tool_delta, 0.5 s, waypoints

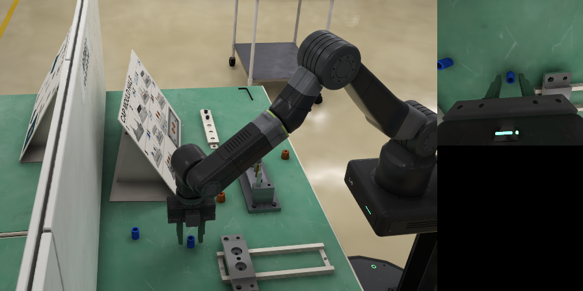R -31 889 899, 0 100 0, 99 0 15, 38. Base. Camera 917, 2 56 83, 100 -4 0

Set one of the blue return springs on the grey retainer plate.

R500500506501500499462 B500500500
